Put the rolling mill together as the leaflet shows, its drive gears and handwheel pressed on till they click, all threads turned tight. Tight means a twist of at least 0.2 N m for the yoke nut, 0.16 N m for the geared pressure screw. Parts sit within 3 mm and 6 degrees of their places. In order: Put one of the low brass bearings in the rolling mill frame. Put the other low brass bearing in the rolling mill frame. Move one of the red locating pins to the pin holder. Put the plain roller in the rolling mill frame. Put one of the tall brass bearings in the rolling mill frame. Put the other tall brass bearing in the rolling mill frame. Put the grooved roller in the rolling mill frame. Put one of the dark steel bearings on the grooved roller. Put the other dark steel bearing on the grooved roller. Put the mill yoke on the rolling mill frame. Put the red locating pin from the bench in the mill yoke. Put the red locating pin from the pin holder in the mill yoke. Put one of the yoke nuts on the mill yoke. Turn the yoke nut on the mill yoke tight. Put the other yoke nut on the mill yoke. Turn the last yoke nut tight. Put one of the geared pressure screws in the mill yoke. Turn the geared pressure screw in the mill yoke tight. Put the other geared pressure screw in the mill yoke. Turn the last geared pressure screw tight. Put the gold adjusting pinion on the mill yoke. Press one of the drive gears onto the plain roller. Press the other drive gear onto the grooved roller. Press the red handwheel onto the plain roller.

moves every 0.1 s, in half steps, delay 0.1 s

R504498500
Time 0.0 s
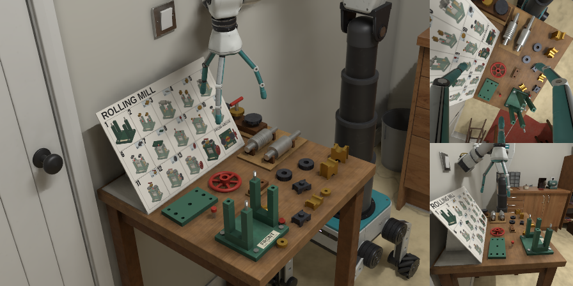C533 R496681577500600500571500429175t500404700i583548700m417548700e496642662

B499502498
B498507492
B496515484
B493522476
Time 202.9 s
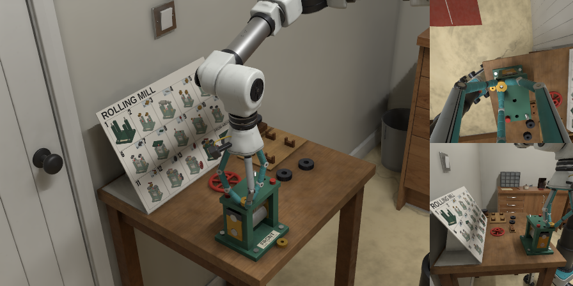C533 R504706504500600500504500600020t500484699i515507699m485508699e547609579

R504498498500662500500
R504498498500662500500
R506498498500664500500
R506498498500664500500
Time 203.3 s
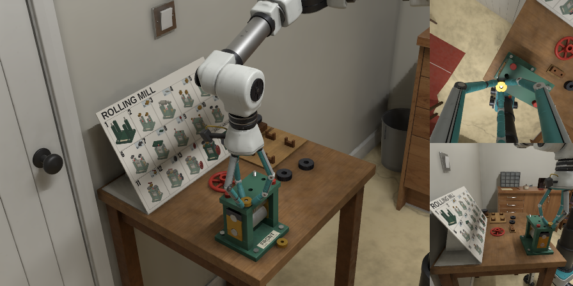C533 R504706504500600500579500561020t500484699i514508699m485508699e547609579

R504498496500664500500e500500500
R504498496500664500500
R504498496500664500500i483495495
R504498496500662500500
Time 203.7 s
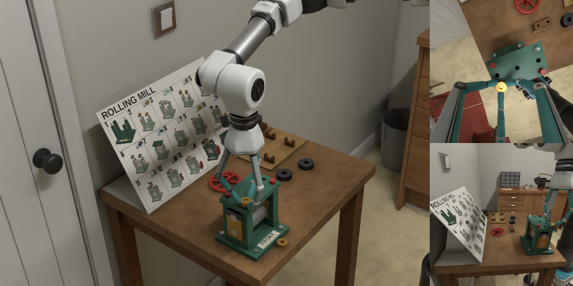C533 R505706504500600500598500478020t500484699i514508699m484508699e547609579

R502498496500662500500
R502498496500664500500
R502498496500664500500
R502498496500664500500e500500500
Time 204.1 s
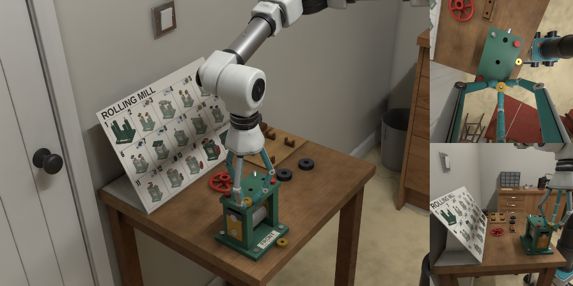C533 R505706504500600500555500417020t500484699i513508699m484507699e547609579

R500498496500658500500
R500498496500626500500i484493494m517491494
R500498496500588500500
R500498498500550500500t499511497i486495495m515492495
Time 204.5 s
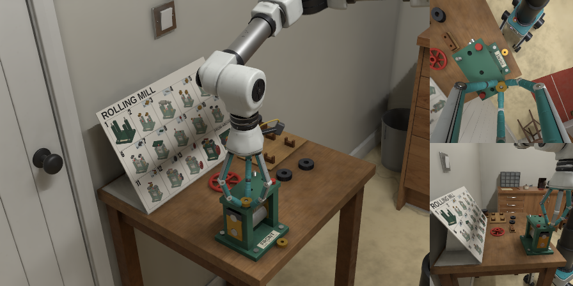C533 R505706504500600500475500403020t500484699i514508699m484508699e547610579

Rt499508497i489497496m512492495
Rm513492495
hold
Rt499508498
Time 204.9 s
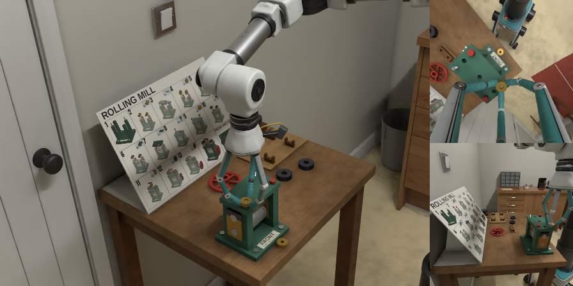C533 R505706504500600500465500406021t500484699i514508699m485509699e547610579

hold
Rt500506498i491497497m510493496
R500498496500498500500t500502499i497499499m503498499
R500498496500496500500t500499500i501500500m499500500
R502498496500490500500t500499500i501501500m499501500
R502498498500478500500t500499500i501501500m498501500
R502498498500454500500t500498500i502502500m498501500
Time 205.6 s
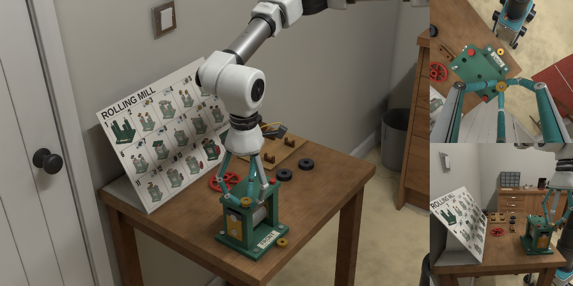C533 R505706504500600500468500405025t500482699i516509699m483509699e547610579

R502498498500428500500t500495500i504503500m497502500
R502498498500396500500t500495500m497502500
R502498498500374500500i503502500
R502498498500358500500
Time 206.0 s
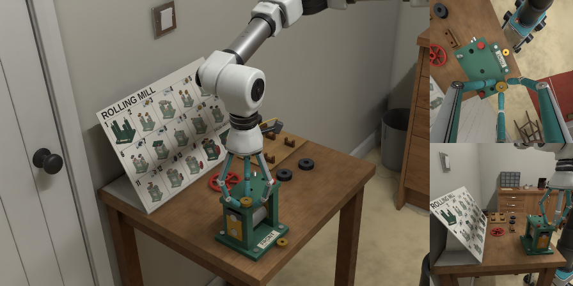C533 R505706504500600500508500400034t500477699i520512699m480511699e547610579

R500498496500352500500t500499501i501500500
R500498496500350500500
R502498496500348500500
R502498498500348502500e498492498
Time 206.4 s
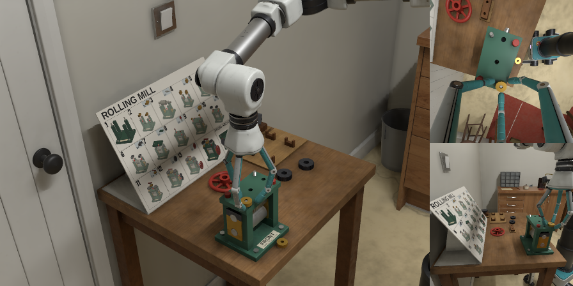C533 R505706504500600500569499428036t500476700i521512699m479512699e547610579

R502498498500348502500
R502498498500348502500
R502498496500348500500
R502500496500348500500
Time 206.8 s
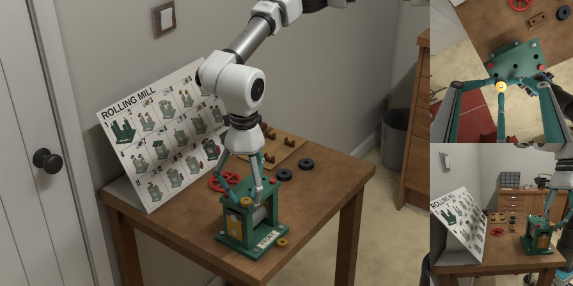C533 R505706504500600500600500501036t500475700i521512699m479512699e547609579

R500498498500348500500
R502498498500346500500
R502498498500346502500
R502498498500348502500
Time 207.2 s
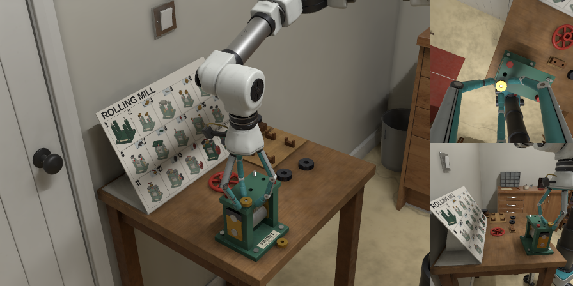C533 R505706504500600500559500580036t500475700i521512699m479512699e547609579

R500498496500348500500
R500498496500348500500
R500498496500348500500
R502498498500348500500
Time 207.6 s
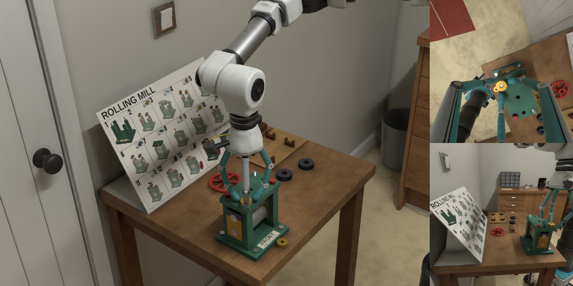C533 R505706504500600500482500598036t500475700i521512699m479512699e547609579

R502498498500348500500e498494498
R502498498500348500500
R502498498500348500500
R502498498500348500500
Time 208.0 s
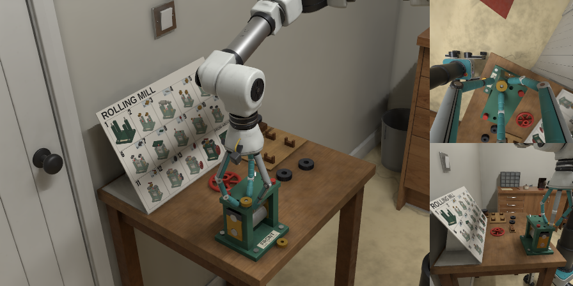C533 R505706504500600500416500554036t500475700i521512699m479512699e547608579

R502498498500346500500
R502498498500346500500
R502500496500352500500
R500498496500382500500
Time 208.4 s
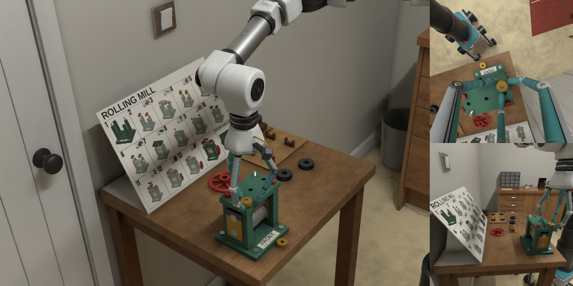C533 R505706504500600500401500485036t500475700i521512699m479512699e547608579

R500498496500416500500
R500498498500452500500
hold
hold
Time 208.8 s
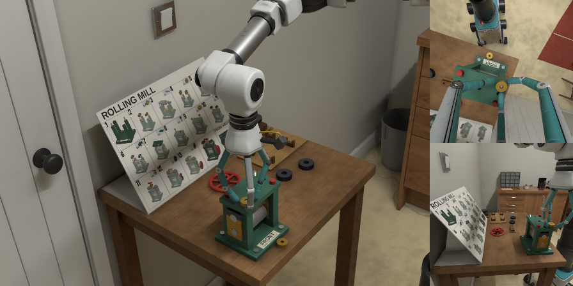C533 R505706504500600500424500435036t500475700i521512699m479512699e547608579

hold
hold
hold
Rt500506500i495497500m504498500
R502498496500502502500i491495500
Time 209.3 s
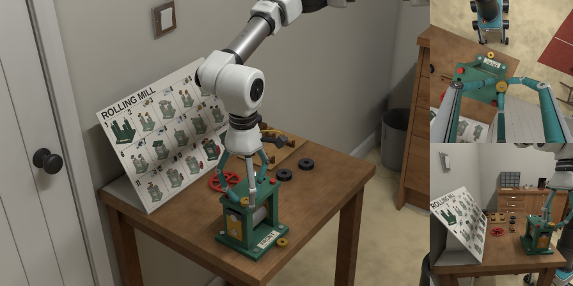C533 R505706504500600500425500433034t500477700i520511699m480511699e547608579

R502498496500506502500t500506500i496498500m504498500
R502498498500508500500t500505500i496498500m504498500
R502498498502516500500t500501500i500501500m504498500
R502498498502526500500t500502499i498499499m501499499
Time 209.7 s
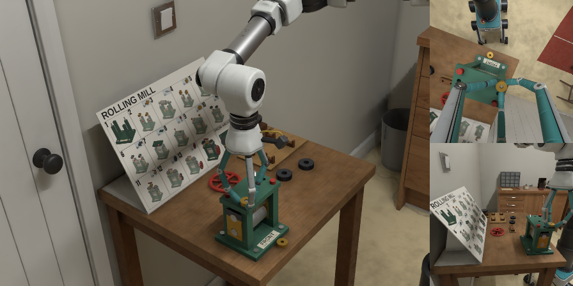C533 R505706504500600500423500436024t500483700i516509700m484509700e547608579

R500498496500552500500t500507498i491495497m507496498
R502498496500580500500t500512496i484491494m513492495
R500498498500612500500t500513496i483491494m514492495e500496500
R500498498500636500500t500510497i487495496m511492496
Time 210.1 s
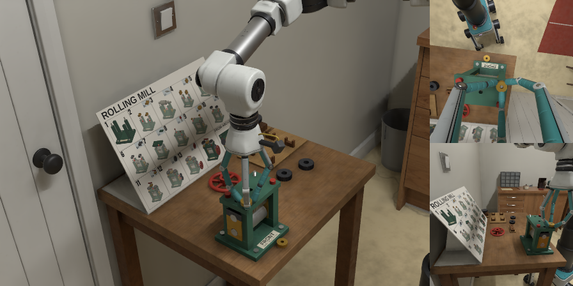C533 R505706504500600500408500461021t500484699i515507699m485510699e547608579

R500498498500652500500t500509497i486496495
R500498498500660500500t500510497i484496495m512489495
R500498500500662500500t500512496i482495494m513488494
R502498500500662500500t500513495i480494493m515487493
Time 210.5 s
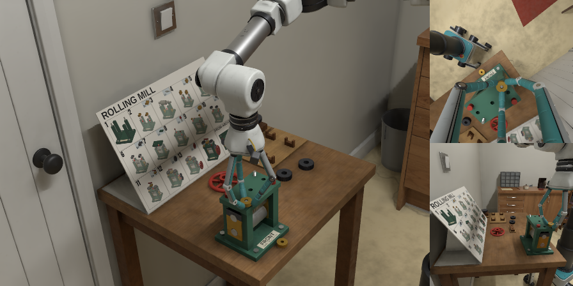C533 R505706504500600500412500548020t500484699i515507699m485510699e547608578

R502498500502664500500
R502498500502664500500t500513496i480495493
R502498500500664500500
R504498500500664500500e502498504
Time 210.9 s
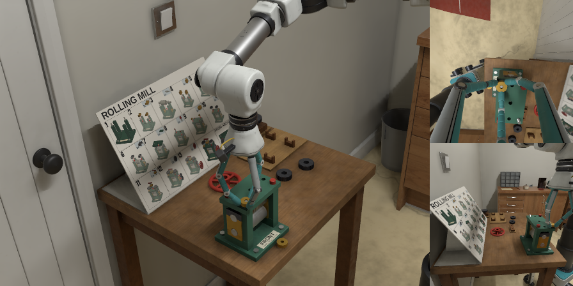C533 R504706504500600500481500598020t500484699i514507699m485509699e547609578

R504498500500664500500
R504498500500664500500
R506498498500664500500
R506498498500664500500
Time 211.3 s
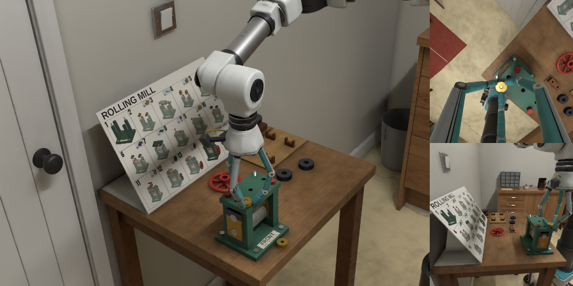C533 R504706504500600500564501577020t500484699i514507699m485508699e547608579

R506498498500664500500i481496494
R504498496500664498500
R504498496500664498500
R504498496500664498500e498502496
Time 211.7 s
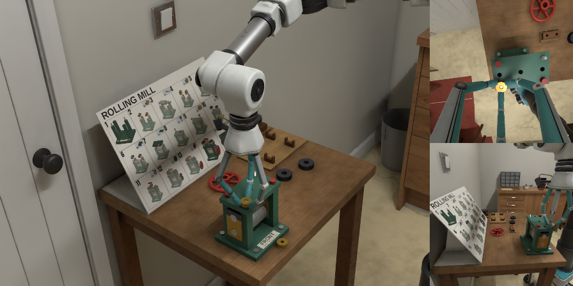C533 R504706505500600500599500511020t500484699i513507699m484508699e547609579

R504498494500664500500
R504496494500664500500
R502498494500662500500
R502498494500662500500
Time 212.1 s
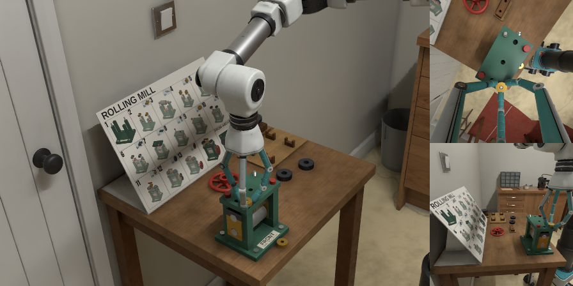C533 R505706505500600500563500423020t500484699i513508699m484508699e547609579

R502498494500664500500
R500498496500658500500m517490494
R500498496500628500500
R500498496500588500500
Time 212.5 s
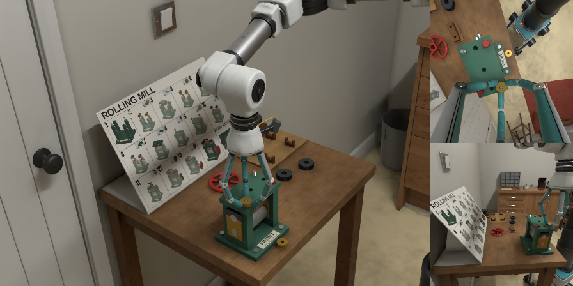C533 R505706504500600500486500401020t500485699i513508699m484509699e547610579

R500498496500550500500i481495493m518489493
hold
hold
hold
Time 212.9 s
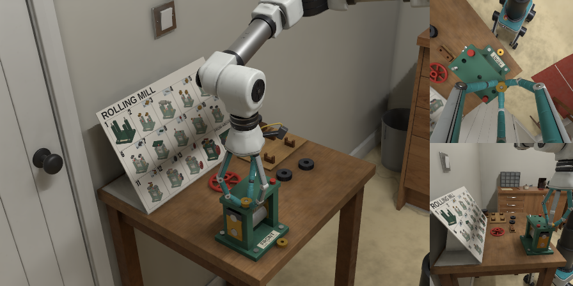C533 R505706504500600500465500406020t500485699i513508699m484509699e547611579

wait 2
R500498498500498500500t500506498i490497497m509494497
R500498498500494500500t500501500i500500501m500500501
R500498498500488500500t500499500i501501500m499500500
R500498496500478500500t500499500i501501500m499501500e500490502
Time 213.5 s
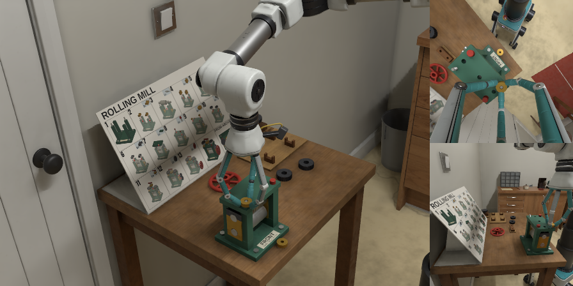C533 R505706504500600500466500406023t500484699i515508700m483509700e547611579

R500498496500454500500t500498499i501501499m498501499
R500498496500426500500t500498500i502501500
R500498498500394500500t500494500i505503500m496502500
R502498498500370500500m498502500
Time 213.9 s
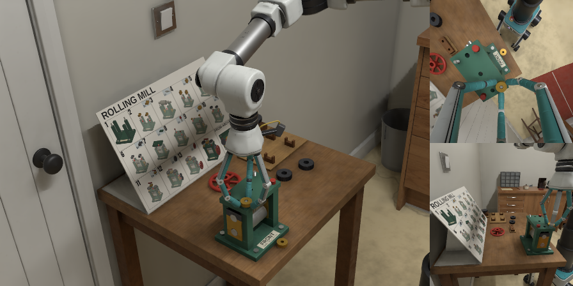C533 R505706504500600500492500400028t500481699i516509699m481510699e547609579

R502498498500354502500
R502498498500346502500
R502498498500344502500
R500498498502342500500
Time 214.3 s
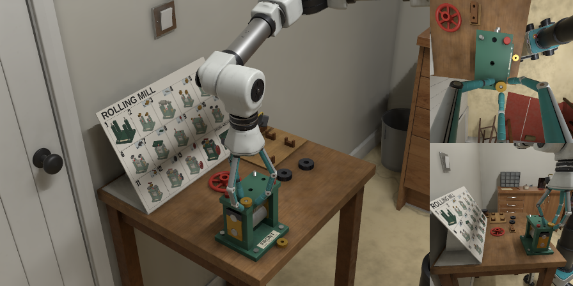C533 R505706504500600500563500423035t500476699i520512700m479512699e547609579

R500498498502342500500
R500498496502342500500
R502498496500342500500
R502498496500342500500
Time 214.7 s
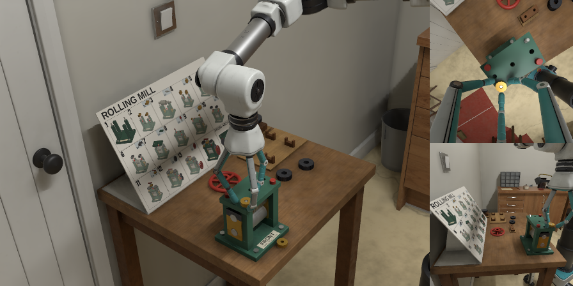C533 R505706504500600500600500496035t500476699i520512700m479512699e547609579

R502498498500342500500
R502498498500342500500
R502498498500342500500e498494498
R502498498500340500500
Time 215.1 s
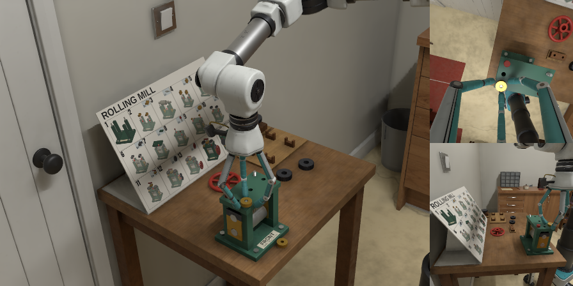C533 R505706504500600500569500573035t500476699i520512700m479512699e547609579

R502498496500340500500
R502498496500340500500
R502498496500342500500
R502498498500342500500
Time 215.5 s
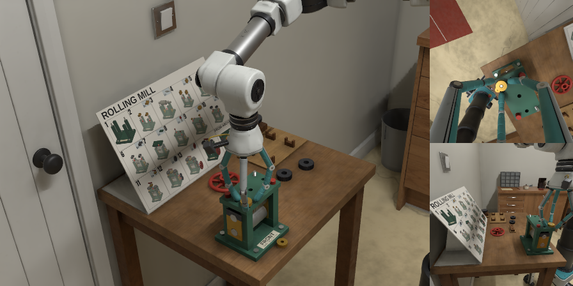C533 R505706504500600500501500600035t500476699i520512700m479512699e547608578

R502498498500342500500
R502498498500342500500
R500498498500342500500
R500498498500342500500
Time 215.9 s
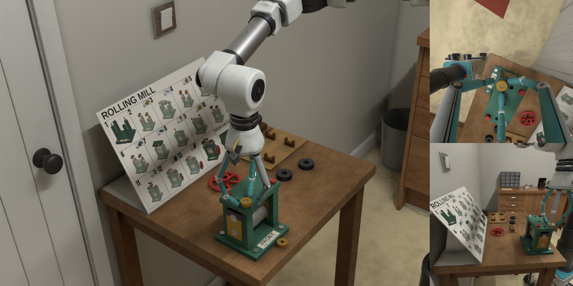C533 R505706504500600500419500558035t500476699i520512700m479512699e547608579

R500498498500342500500
R502498498500348500500e500498500
R502498498500376500500
R502498498500412500500
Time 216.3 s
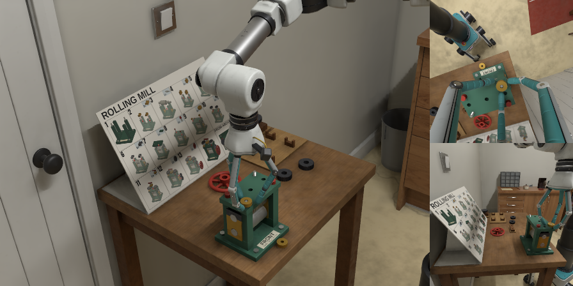C533 R505706504500600500401500488035t500476699i520512700m479512699e547608579

R502500496502450500500
hold
hold
hold
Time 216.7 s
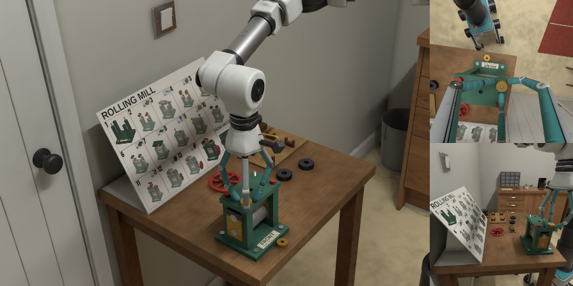C533 R505706504500600500412500452035t500476699i520512700m479512699e547608578

hold
hold
R500496498t500505500i496497500m504497500
R500496498500502500500t500510500m508495500
R500496498500506500500t500504500i496497500m503498500
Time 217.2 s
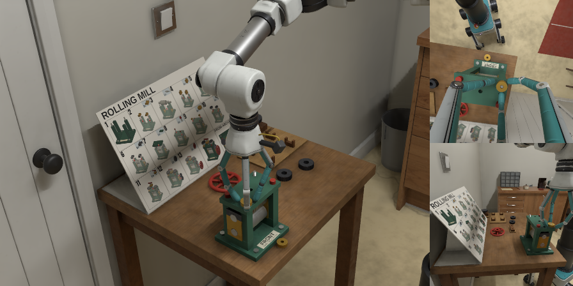C533 R505706504500600500413500451030t500479699i518510700m481511699e547608578

R500496498500508500500t500504500i495498500m504498500
R500498496500516500500t500503499i496499499m503498499
R502498498500526500500t500508498i492496497m509495497
R502498498500552500500t500511497i488493495m512493496
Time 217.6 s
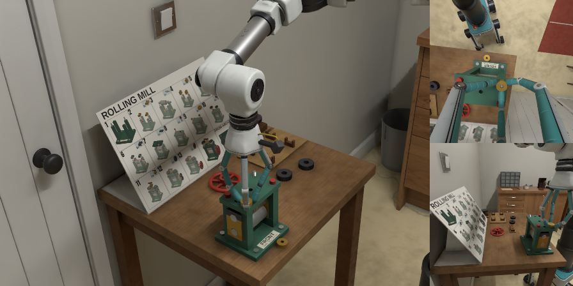C533 R505706504500600500410500456023t500482699i516509700m485509699e547608578

R500498498500578500500t500510497
R500498496500604500500i488495496m510492496
R500498496500622500500i487496496
R500498498500634502500i487497496m509491496e500494502
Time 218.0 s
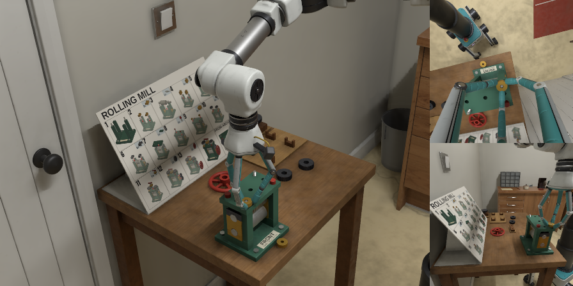C533 R505706504500600500400500505021t500484699i516507699m486509699e547608578

R500498498500638502500
R500498498500640500500
R502498498500640500500t500511496i486496495m512491495
R500498498500640500500t500509497i488497496m510491496
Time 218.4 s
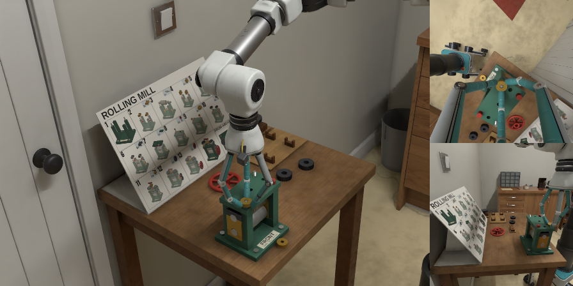C533 R505706504500600500430500571021t500484699i515507699m486509699e547608578

R502498498500640500500
R502498500500642500500
R502498500500642500500
R502498500502642500500
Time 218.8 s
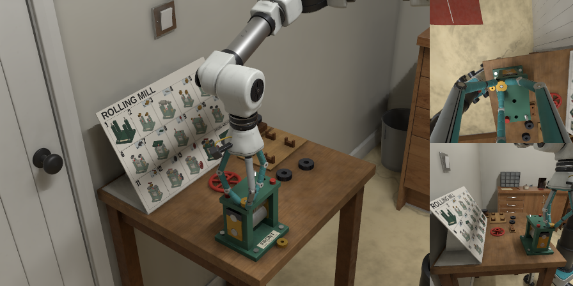C533 R505706504500600499498501600021t500483699i515507699m485508699e547608579

R502498498502636500500t500510497i487497496m511491496
R502498498502610500500t500512496i485496495m513490495
R502498498500578500500t500513496i484495495m515489494
R502498498500546500500t500514495i483495494m516489493
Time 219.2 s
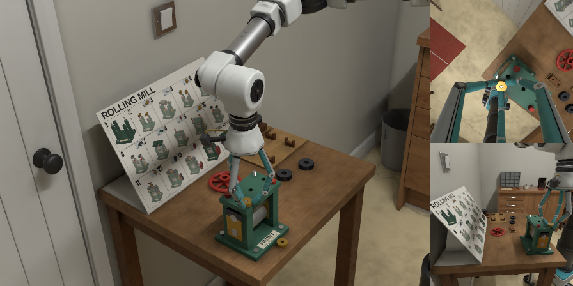C533 R504706504500600500558500582021t500483699i515507699m485508699e547609579

hold
hold
Rt500513496m516488493
hold
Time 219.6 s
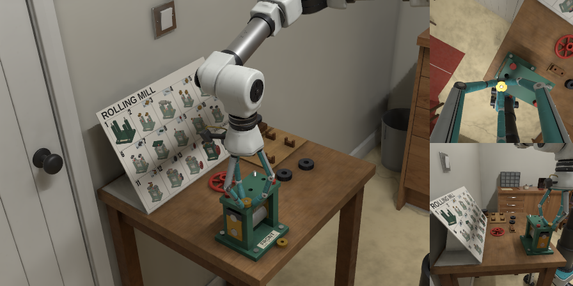C533 R504706504500600500566500576020t500484699i515507699m485508699e547609579

hold
R504496498500508500500t500519493i476491490m523484489
R504496498500518500500t500521492i474489489m525482488
R504496496500544500500i473489489
R504496496500568500500i473490489
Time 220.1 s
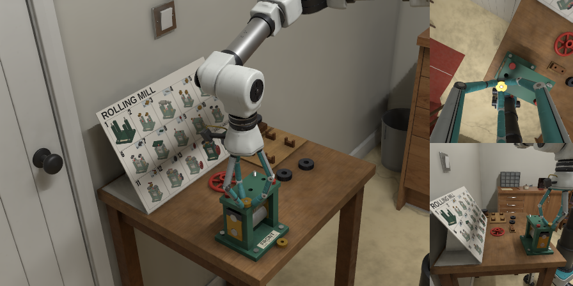C533 R504706504500600500572500570020t500484698i514507699m486508699e547609579

R504496494500582500500
R504496494500584500500e500496500
R504496494500578500500m525482487
R504496494500572500500
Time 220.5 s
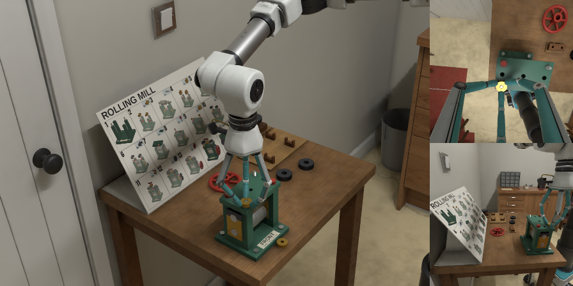C533 R504706504500600500594500533020t500484698i514507699m486508699e547609579

R504496494500570500500
R502496494500568500500
R502496494500568500500i472492489m524480488
R502496494500568500500
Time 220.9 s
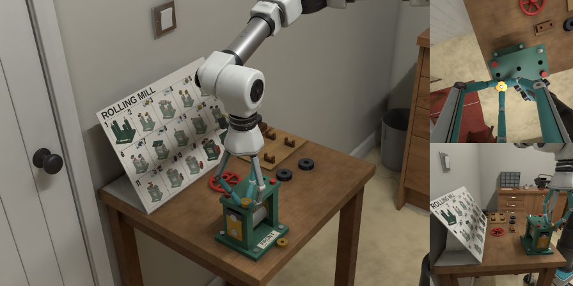C533 R504706504500600500600500497019t500485698i515505699m487510699e547609579

R502496494500568500500t500520493i471494489m523478488
R502496494500568500500
R502496494500566500500i469496489m522476487
R502496494500564500500
